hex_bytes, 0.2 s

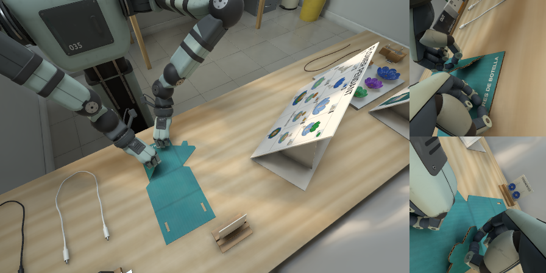R -203 577 303, 0 100 -1, 86 -1 -51, 0, tips 15 32 90, 16 46 90, 6 36 61, -9 33 55. L -183 608 398, -1 100 0, 12 0 99, 0, tips 15 -31 91, 15 -48 91, 5 -37 63, -9 -34 55. Base. Camera 608, -4 82 57, 100 5 0

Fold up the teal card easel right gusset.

84C83689B8017FA6B1FFF800800800800800800800800800800800800800800800800800800EC0800800800800800800800800800800800800800800800
